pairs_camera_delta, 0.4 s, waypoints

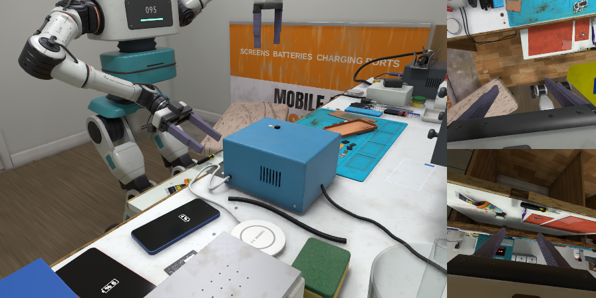R -45 -21 925, 78 57 -24, 51 -37 78, 88. L 169 -409 1202, 3 91 42, -63 34 -69, 128. Camera 449, -3 -91 -42

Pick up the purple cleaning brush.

R: position x=+17 y=+38 z=+7 rotation rx=-2.0 ry=+1.6 rz=-3.0 grip=-40 | L: position x=+0 y=+0 z=+0
